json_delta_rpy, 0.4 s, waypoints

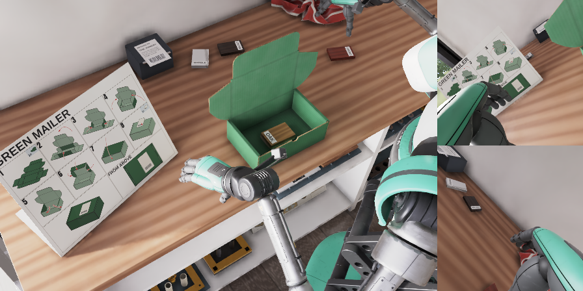R 416 -457 1019, 14 -7 -99, 94 -30 15, 96, tips 15 -12 123, 21 106 124, 4 106 126, -13 107 122, -28 105 102. L 483 248 1008, 24 -5 -97, -94 25 -24, 79, tips 15 0 124, 21 -94 125, 4 -94 125, -12 -95 122, -28 -96 107. Base. Camera 177 779 1924, 29 -55 -78, -89 -46 -1

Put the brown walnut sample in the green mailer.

{"right": {"position": {"x": 138.3, "y": 33.6, "z": -25.6}, "rotation": {"roll": -13.1, "pitch": 1.7, "yaw": 24.0}, "thumb": {"thumb_x": 0.1, "thumb_y": 0.3, "thumb_z": 0.9}, "index": {"index_x": -0.1, "index_y": -0.3, "index_z": 0.4}, "middle": {"middle_x": 0.0, "middle_y": 0.2, "middle_z": 0.0}, "ring": {"ring_x": 0.0, "ring_y": 0.2, "ring_z": 0.0}, "little": {"little_x": 0.0, "little_y": 0.2, "little_z": 0.0}}, "left": {"position": {"x": 0.7, "y": 0.0, "z": -0.4}, "thumb": {"thumb_x": 0.1, "thumb_y": 0.3, "thumb_z": 0.0}, "index": {"index_x": 0.0, "index_y": -0.2, "index_z": 0.0}, "middle": {"middle_x": 0.0, "middle_y": -0.2, "middle_z": 0.0}, "ring": {"ring_x": 0.0, "ring_y": -0.2, "ring_z": 0.0}, "little": {"little_x": 0.0, "little_y": -0.2, "little_z": -0.1}}}
